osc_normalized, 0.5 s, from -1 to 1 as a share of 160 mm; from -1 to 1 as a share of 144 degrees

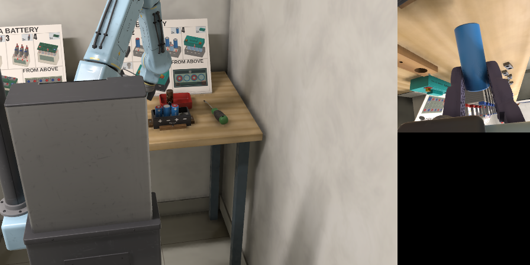R 438 -126 82, 9 44 -89, -98 21 1, 24. Camera -1031 -73 835, 85 -16 -50, -18 -98 1

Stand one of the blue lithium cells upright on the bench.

[-0.151, -0.019, -0.083, -0.175, 0.049, -0.045, 0.70]
